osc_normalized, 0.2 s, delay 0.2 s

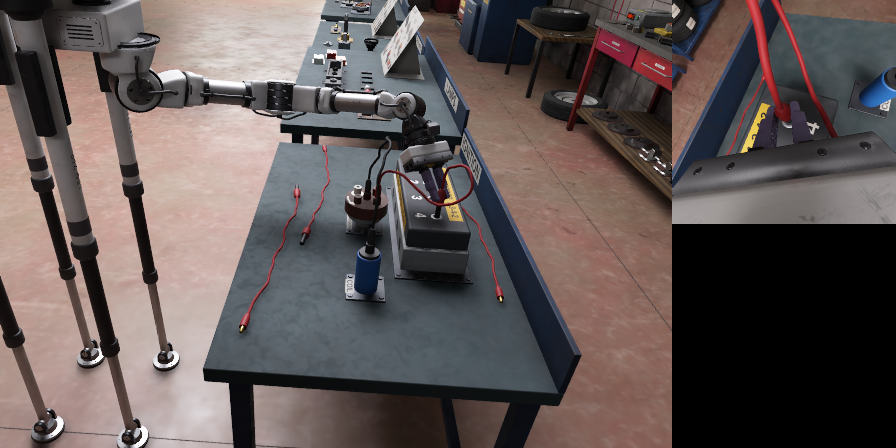R 967 -129 957, 36 -62 -70, -87 -50 -1, 18. Base. Camera 732 -1163 1502, 0 85 -53, 100 4 6

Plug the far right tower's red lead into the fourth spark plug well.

[0.000, 0.000, 0.000, 0.000, 0.000, 0.000, 0.99, 0.000, 0.000, 0.000]
